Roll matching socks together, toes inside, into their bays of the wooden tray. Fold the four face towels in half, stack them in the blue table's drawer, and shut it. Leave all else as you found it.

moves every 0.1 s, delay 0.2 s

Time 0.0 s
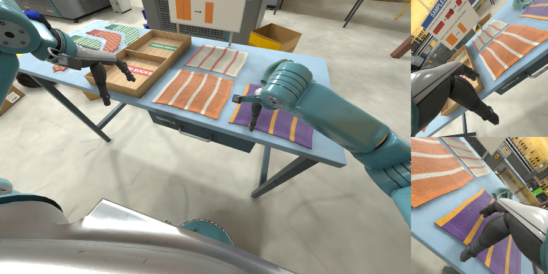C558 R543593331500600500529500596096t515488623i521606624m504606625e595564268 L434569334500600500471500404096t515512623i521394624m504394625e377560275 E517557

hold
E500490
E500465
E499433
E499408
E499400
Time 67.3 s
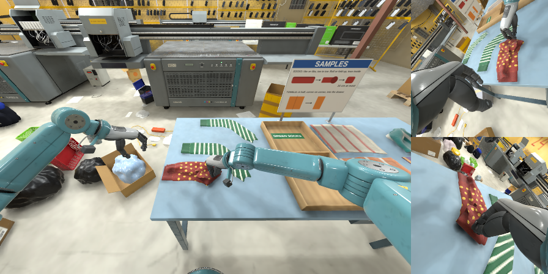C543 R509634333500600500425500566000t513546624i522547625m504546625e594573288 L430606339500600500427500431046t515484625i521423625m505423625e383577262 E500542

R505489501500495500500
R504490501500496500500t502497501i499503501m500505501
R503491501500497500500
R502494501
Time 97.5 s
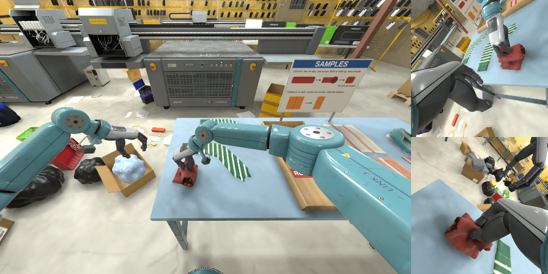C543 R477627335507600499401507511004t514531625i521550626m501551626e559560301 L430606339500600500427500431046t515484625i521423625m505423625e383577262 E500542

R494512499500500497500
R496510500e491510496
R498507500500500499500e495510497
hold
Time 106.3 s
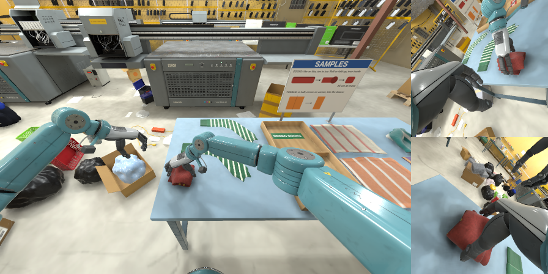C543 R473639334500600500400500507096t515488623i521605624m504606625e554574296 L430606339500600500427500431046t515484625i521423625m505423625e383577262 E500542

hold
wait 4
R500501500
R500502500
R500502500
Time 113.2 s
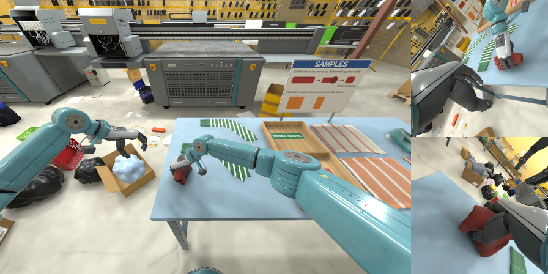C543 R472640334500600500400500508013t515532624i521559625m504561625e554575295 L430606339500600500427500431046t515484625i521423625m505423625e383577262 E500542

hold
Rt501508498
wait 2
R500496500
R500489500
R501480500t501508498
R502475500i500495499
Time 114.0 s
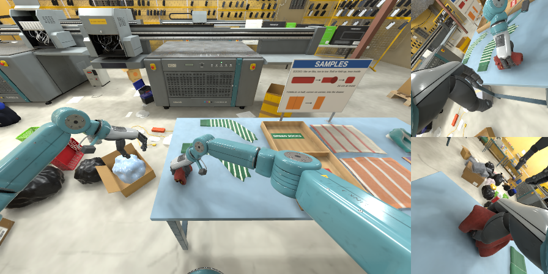C543 R473639334500600500400500507010t515534624i521558625m504560625e554574296 L430606339500600500427500431046t515484625i521423625m505423625e383577262 E500542

R503473500m500497499
R504474500
R506475500499501500500t501508498i500494498
R509476500499502500500
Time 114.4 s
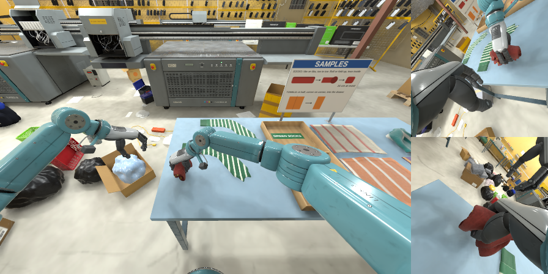C543 R474629334500600500400500508009t515534624i521558625m504559625e559569298 L430606339500600500427500431046t515484625i521423625m505423625e383577262 E500542

R512476500500503500500e518485504
R514478500500503500500e520485503
R515481499500503500500
R514483499500503500500
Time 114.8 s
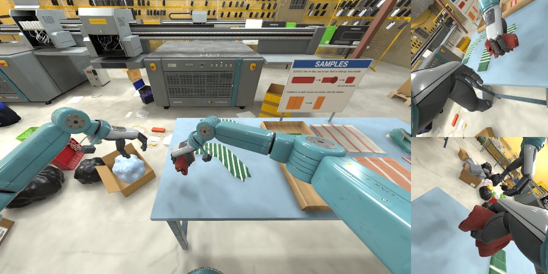C543 R478618334500600500401500511009t515534624i521557625m504559625e566563300 L430606339500600500427500431046t515484625i521423625m505423625e383577262 E500542

R511487499
R508492500500501500500
R504497500
R501499500
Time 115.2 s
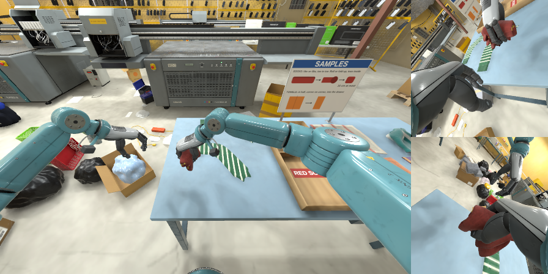C543 R483612333500600500401500514009t515534624i521557625m504559625e572560300 L430606339500600500427500431046t515484625i521423625m505423625e383577262 E500542

hold
hold
hold
hold
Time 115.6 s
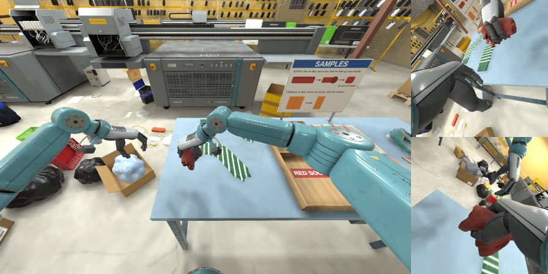C543 R484611334500600500401500515009t515534624i521557625m504559625e572560300 L430606339500600500427500431046t515484625i521423625m505423625e383577262 E500542

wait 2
R511499499499502500500
R523497499499505500500
R535496500500507500500
R542495499500508500500
R545495499500509500500e541493486
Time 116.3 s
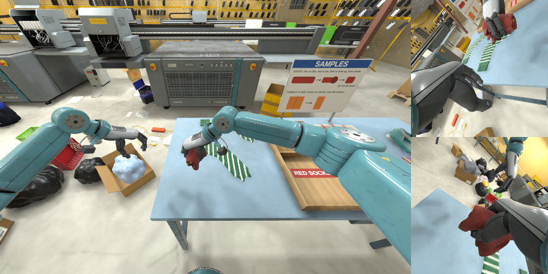C543 R493610333500600500402500521009t515534624i521557625m504559625e581560298 L430606339500600500427500431046t515484625i521423625m505423625e383577262 E500542

R546496499500509500500e540492484
R546496499499510500500
R546497499499510499500
R546497499500510499500
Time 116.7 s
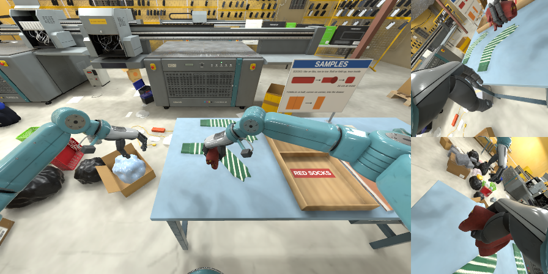C543 R510608333499600500405499532009t515534624i521557625m504559625e594558293 L430606339500600500427500431046t515484625i521423625m505423625e383577262 E500542

R546498499500510500500
R546499499500510500500
R546499499499510500500m500497499
R545499499499510499500e525492474
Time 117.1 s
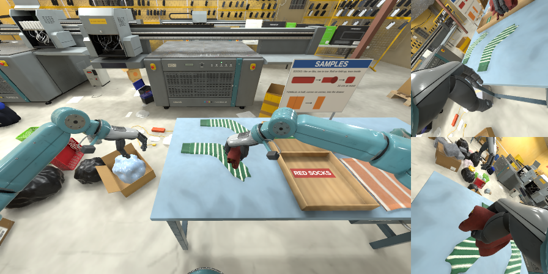C543 R530607333499600500411499546009t515534624i521557625m504559625e609556283 L430606339500600500427500431046t515484625i521423625m505423625e383577262 E500542

R545499500500511499500e523491473
R546500500500511500500e521494472
R546501499500511500500e519495472
R546501499499511499500
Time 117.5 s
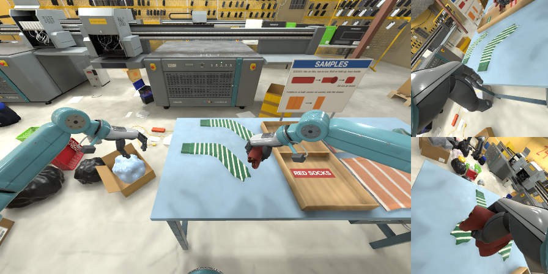C543 R553607333500600500421500562008t515534624i521557625m504559625e623554269 L430606339500600500427500431046t515484625i521423625m505423625e383578262 E500542

R546501500499511499500
R546502500500512500500
R546503500500512500500
R546503500500512500500
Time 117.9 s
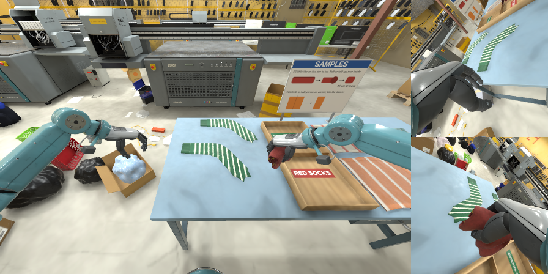C543 R570608333500600499431501572008t515534624i521557625m504559625e628552260 L430606339500600500427500431046t515484625i521423625m505423625e383578262 E500542

R546503500500512499500
R546504500500512499500
R546505500500512500500
R545506500500512500500
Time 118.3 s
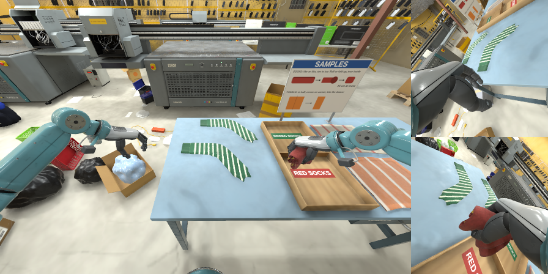C543 R593609333500600499447501585008t514534624i521557625m504559625e633550248 L430606339500600500427500431046t515484625i521423625m505423625e383578262 E500542

R545507499500512499500
R544510499500513499500
R543514499501513500500
R536524499500511500500
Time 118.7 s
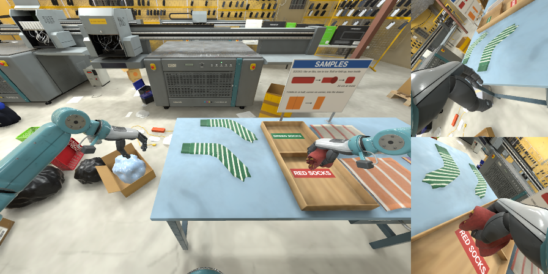C543 R612612333500600499464501593008t514535624i521557625m504559625e635549243 L430606339500600500427500431046t515484625i521423625m505423625e383578262 E500542

R527533499500508499500
R516538500500505499500
R508537499
R502529499500501500500
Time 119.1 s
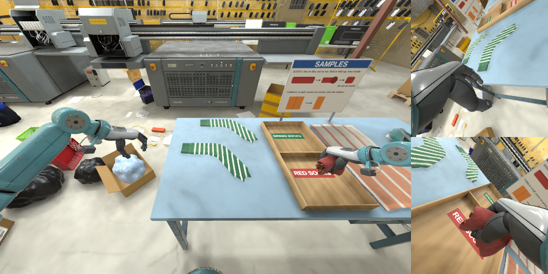C543 R624623332500600499475501597008t514535624i521557625m504559625e635550242 L430606339500600500427500431046t515484625i521423625m505423625e383578262 E500542

R500519500e498504507
R500510500
hold
hold
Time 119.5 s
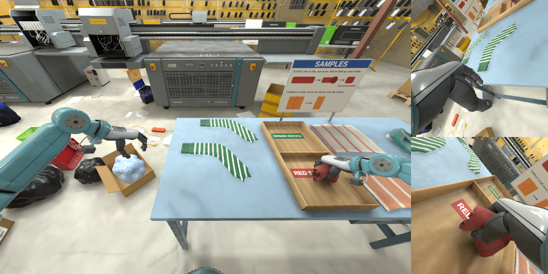C543 R625634332500600499477501597008t514535624i521557625m504559625e634554246 L430606339500600500427500431046t515484625i521423625m505423625e383577262 E500542

hold
hold
R500501500
R500502500
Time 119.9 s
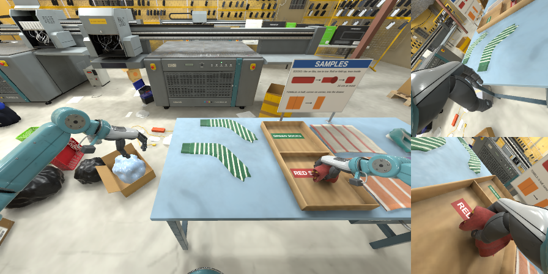C543 R625634332500600499477501597008t514535624i521557625m504559625e633554246 L430606339500600500427500431046t515484625i521423625m505423625e383577262 E500542

R500503500
R499505500
R499506500
R500506500501500500500
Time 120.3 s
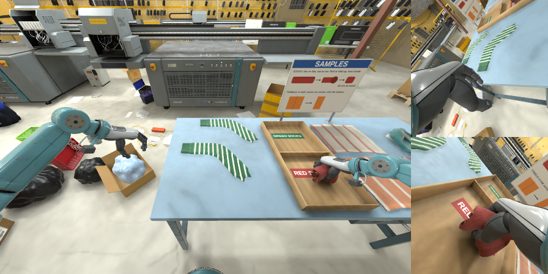C543 R625635332500600499477501597008t514535624i521557625m504559625e633554246 L430606339500600500427500431046t515484625i521423625m505423625e383577262 E500542

R500505501
R500505500
R500506500
R500505500
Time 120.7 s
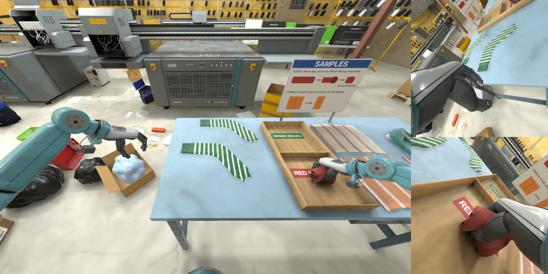C543 R625638332500600500476500597008t514535624i521557625m504559625e633555247 L430606339500600500427500431046t515484625i521423625m505423625e383577262 E500542

R500500500
hold
hold
hold
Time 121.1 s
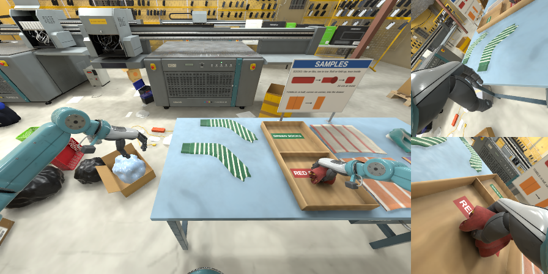C543 R625638333500600500477500597008t514535624i521557625m504559625e633555247 L430606339500600500427500431046t515484625i521423625m505423625e383577262 E500542

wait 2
R500500501
R500499501t501499500i500503501m500505501
R500499502t500478503i500525504m500520503
R500500502t501463502i500538502m500540501
R500500502t500460499i500540498m500534500
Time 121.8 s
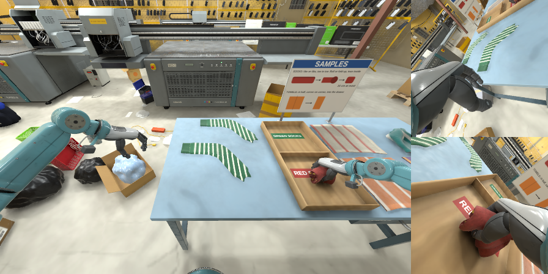C543 R625638333500600500477500597018t515531625i521563627m504565626e633555247 L430606339500600500427500431046t515484625i521423625m505423625e383577262 E500542

R499501502i500533494
Ri500514497m500512498
R499500502t500496499i500503500m500506499
R500500502i500497501
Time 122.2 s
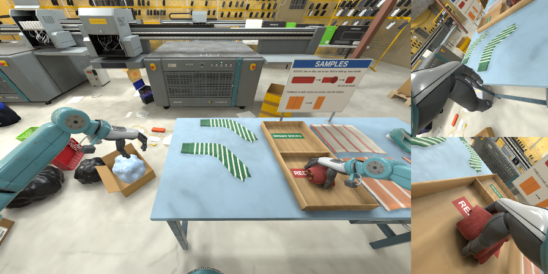C543 R625638334500600500477500597095t515492624i521606624m504599626e633556248 L430606339500600500427500431046t515484625i521423625m505423625e383577262 E500542

R500500502i500497501
R500500502
R500499502
R500499502
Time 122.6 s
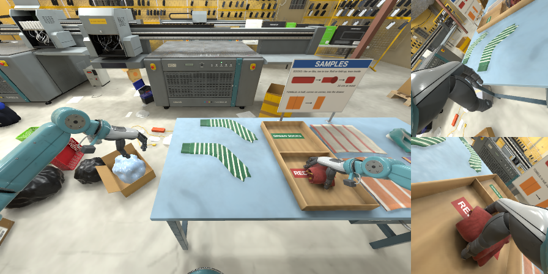C543 R624638334500600500476500597095t515491624i521601626m504602625e632556248 L430606339500600500427500431046t515484625i521423625m505423625e383577262 E500542

R499500502
R499500502
R500500502
R500500502
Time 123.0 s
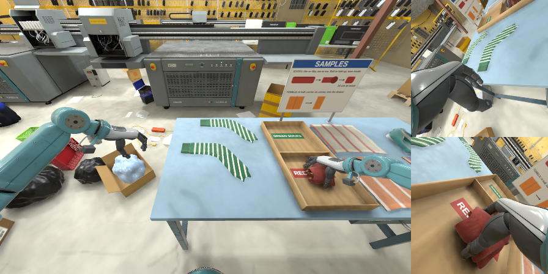C543 R624638335500600500476500597095t515491624i521601626m504603625e632556249 L430606339500600500427500431046t515484625i521423625m505423625e383577262 E500542

hold
R499500502
hold
hold
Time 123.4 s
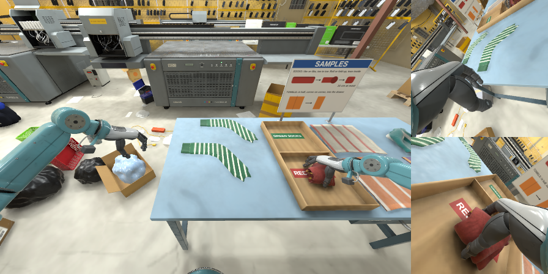C543 R624638336500600500477500597095t515491624i521601626m504603625e632556250 L430606339500600500427500431046t515484625i521423625m505423625e383577262 E500542

hold
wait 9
R500494500
R500486500
R500478500
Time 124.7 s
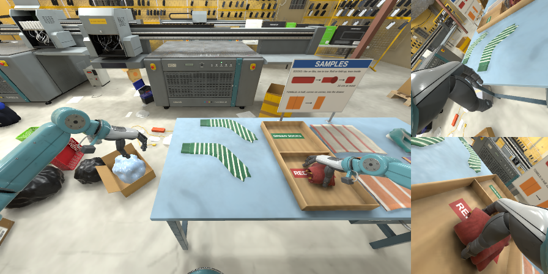C543 R624638336500600500477500597095t515491624i521601626m504603625e632557250 L430606339500600500427500431046t515484625i521423625m505423625e383577262 E500542

R501474500
R500472500500500501500
R500472500
R498472500
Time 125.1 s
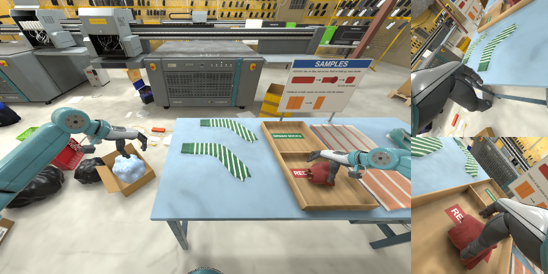C543 R624628336500600500477500597095t515491624i521601626m504603625e633553247 L430606339500600500427500431046t515484625i521423625m505423625e383577262 E500542

R495473499499499500500
R490475498
R485477497500498500500
R481480495500498500500
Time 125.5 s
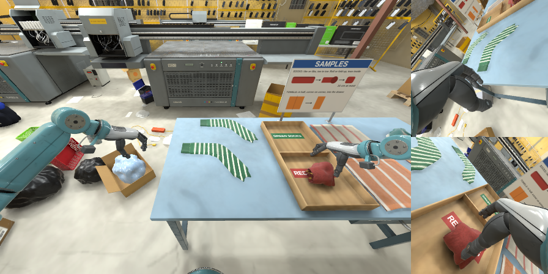C543 R623616336500600500476500597095t515491624i521601626m504603625e634550244 L430606339500600500427500431046t515484625i521423625m505423625e383577262 E500542

R478483495500498500500
R476486495500497500500
R476487495500497501500
R477489495500497501500
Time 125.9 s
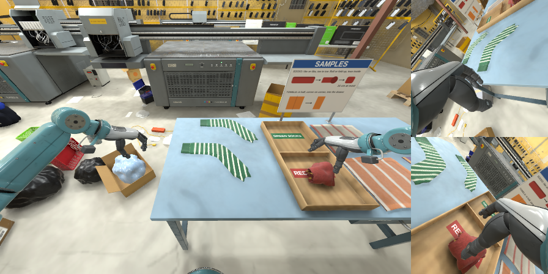C543 R613607334500600500472500596095t515491624i521601626m504603625e635547241 L430606339500600500427500431046t515484625i521423625m505423625e383577262 E500542

R478492495500497500500
R483494496
R488496497500499500500
hold
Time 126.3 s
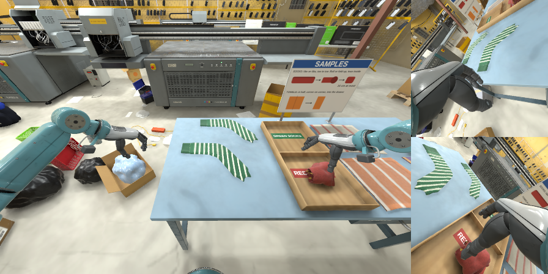C543 R604604331500600500469500595095t515491624i521601626m504603625e635547241 L430606339500600500427500431046t515484625i521423625m505423625e383577262 E500542

hold
hold
B503498498
B511493493
R500501501 B521486486
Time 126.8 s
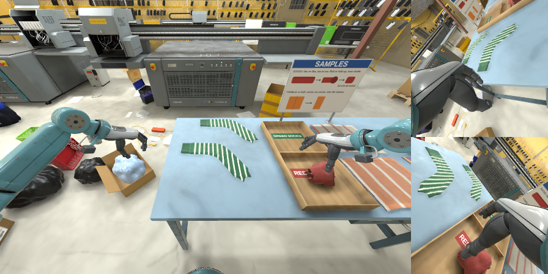C543 R602603331500600500468500595095t515491624i521601626m504603625e636547241 L430606339500600500427500431046t515484625i521423625m505423625e384577262 E500542

B532479478
B540473473
B546469469
B549467467
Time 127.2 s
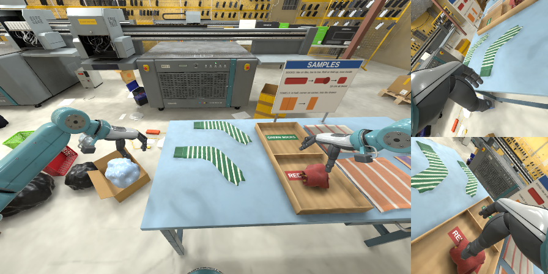C543 R602603331500600501468499595095t515491624i521601626m504603625e637547242 L430606339500600500427500431046t515484625i521423625m505423625e386578266 E500542

B549466466
B547468468
B542472471
B535477476
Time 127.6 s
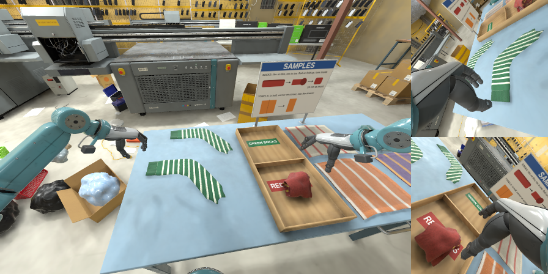C543 R602603331500600500468500595095t515491624i521601626m504603625e635547241 L430606339500600500427500431046t515484625i521423625m505423625e383577261 E500542

B526483482
B515490490
hold
hold
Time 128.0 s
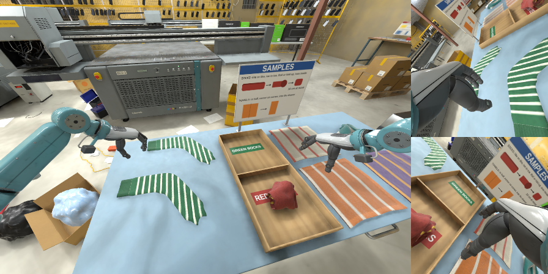C543 R602603331500600500468500595095t515491624i521601626m504603625e635547241 L429606339500600500427500431046t515484625i521423625m505423625e383577261 E500542

hold
hold
hold
hold
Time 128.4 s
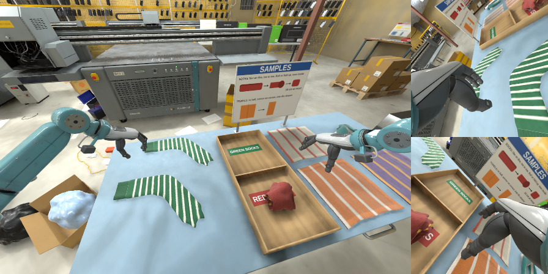C543 R602603331500600500468500595095t515491624i521601626m504603625e635547241 L430606339500600500427500431046t515484625i521423625m505423625e383577262 E500542

hold
R490500503500499500500t500505501i500499500m500496500 L500500503500498500500t500499500i500501500m500501500
R479500506500498500500t500510501i500494500m500491500 L500500506500496500500
R468500508500496500500t500512500i500492499m500488500 L499501509500494500500
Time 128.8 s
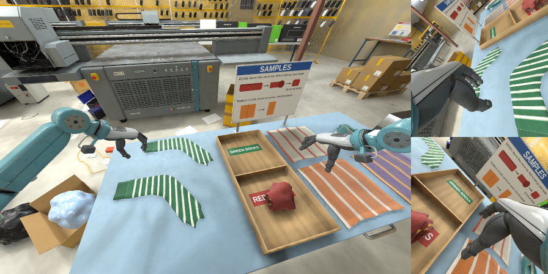C543 R602603331500600500468500595095t515491624i521601626m504602625e635547242 L430606339500600500428500431046t515484625i521423625m505423625e383578262 E500542

R461501510500496500500t500509499m500488500 L498501512500492500500
R457501511500496500500t500508499i500498498m500488500 L498502513500491500500
R457501512500495500500t500504500i500495499m500495500 L499502513500491500500
R457501512500495500500t500505500i500490500m500495500 L498503513500491500500
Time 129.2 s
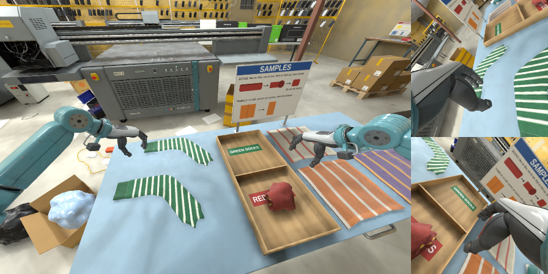C543 R587603335500600500463500593071t515504624i521591626m504589625e632550252 L429606343500600500435500424044t515483625i521424625m505423625e385578264 E500542

R457502512500495500500t500505500i500496500m500497500 L498504514500491500500
R457502512500495500500i500496500e483505531 L498504514501490500500
R458502512500495500500t500503500 L498504515501490500500
R458502512501495500500t501511499i500492499m500496499 L498505515500490500500
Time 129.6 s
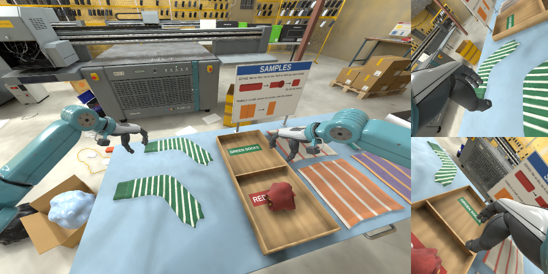C543 R571604339500600500457500590060t515509624i521584626m504583625e627553262 L428607348500600499444500417044t515483625i521424625m505423625e387579266 E500542

R458504512501495500500t501500500i501500500m500499500 L498507515500489500500
R457504512500495500500t500499500i500499500 L498507515500489500500
R457505512500495500500i500502500m500502500 L497507516501489500500
R458505513500495500500m500501500 L497508517501488500500
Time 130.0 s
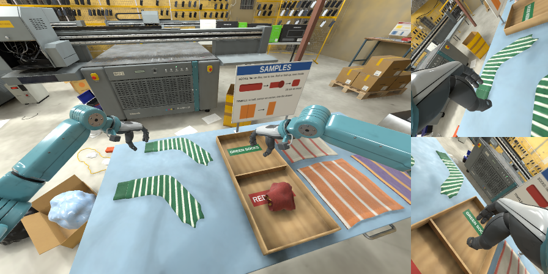C543 R552605344500600500451500587048t516516624i521580625m504580625e618556274 L427610355500600500458500409044t515483625i521424625m505423625e391580269 E500542

R458506513500495500500e470503525 L497510517500488500500
R458506513501495500500 L498511517500488500500
R459507513501494500500 L497511518500487501500
R459508513500494501500 L497511518501486501500
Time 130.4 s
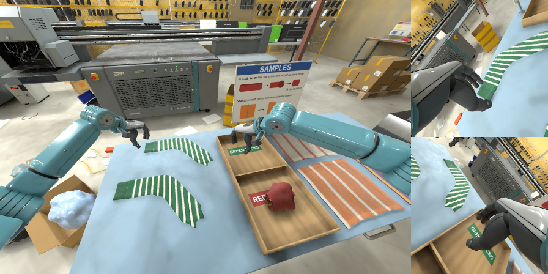C543 R534608350500600499444501583054t515512624i521582625m504582625e605559286 L426613362501600500475500403044t515483625i521424625m505423625e395581273 E500542

R460511513500495501500 L497513518501486500500
R463518512500495500500 L497517518500487500500
R466525511501495500500 L497519517500488500500
R471530510501496500500 L497521516500488500500
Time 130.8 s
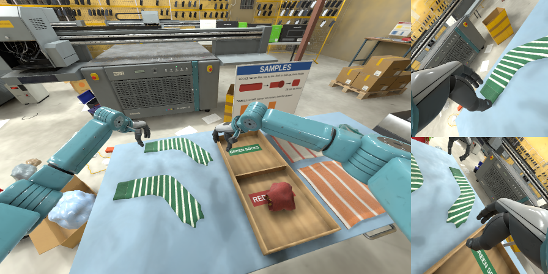C543 R516611355500600500438500578054t515512624i521582625m504582625e590561294 L425619370500600500495500400044t515483625i521424625m505423625e401582278 E500542

R474533509501497500500 L497522515501489500500
R478534509501497500500e470512502 L497522513501490501500
R481532507500497500500 L498520512500491501500
R486523506500498500500 L499516509500493500500
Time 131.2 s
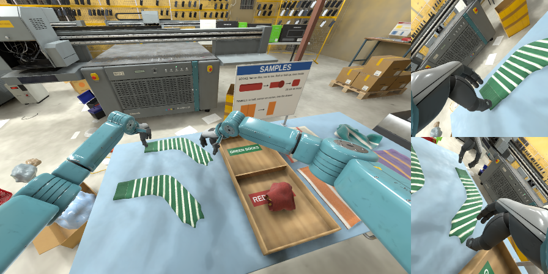C543 R501626360500600500432500574054t515512624i521582625m504582625e572569297 L423629378501600500514500401044t515483625i521424625m505423625e411583283 E500542

R491516504 L499511506500496500500
R495507502501499501500
R498502500
hold
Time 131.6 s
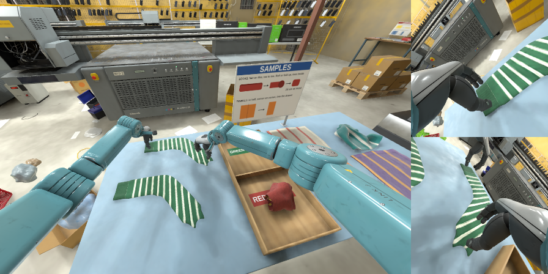C543 R496634362501600500430501572054t515512624i521582625m504582625e565571297 L423635381500600500523499403044t515483625i521424625m505423625e416582286 E500542

hold
R501503500 L500503500
R501505501 L500506501501499500500
R500507501 L500508501
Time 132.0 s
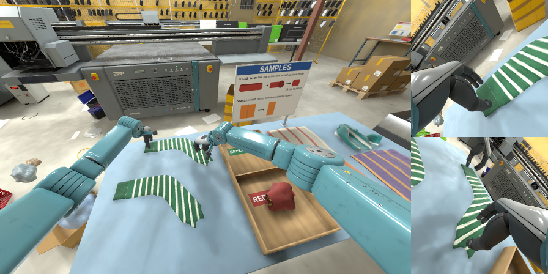C543 R496635362500600500430500571054t515512624i521582625m504582625e564572297 L422635381500600500523500403044t515483625i521424625m505423625e416582286 E500542

R500508501 L499509501
R500507501 L499507501
R500504501 L500504501
R500502500500500499500 L500502500
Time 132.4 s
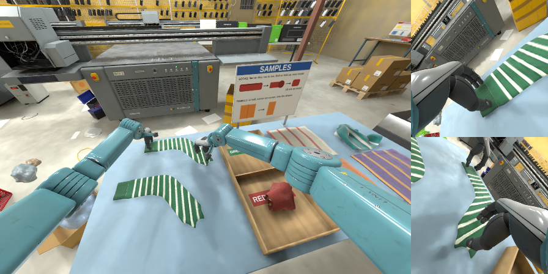C543 R496638362500600500430500571054t515512624i521582625m504582625e563573296 L422638382500600500524500403044t515483625i521424625m505423625e417583286 E500542

hold
hold
hold
hold
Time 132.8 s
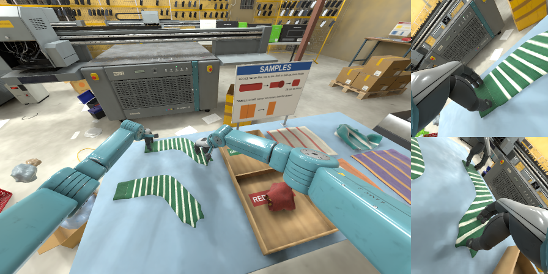C543 R496639363501600500430500571054t515512624i521582625m504582625e562574296 L422639382500600501524500403044t515483625i521424625m505423625e418583286 E500542

R499501500 L500501500
R499503500 L500502500
R500504500 L500503500
R501503500 L500504500
R500503500 L500504500
R500504500 L500505500t500500499
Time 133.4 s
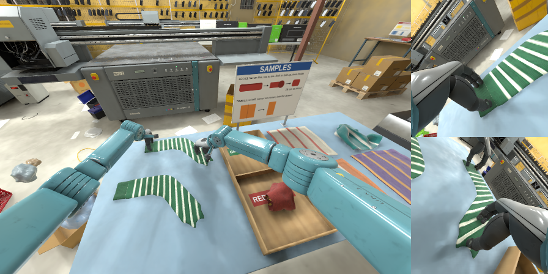C543 R496640363501600500430500571054t515512624i521582625m504582625e562574296 L422640382500600501524501403044t515483625i521424625m505423625e418583286 E500542

R500504500499500500500
Lm499500500
Rm500501501 Lt500499500
hold
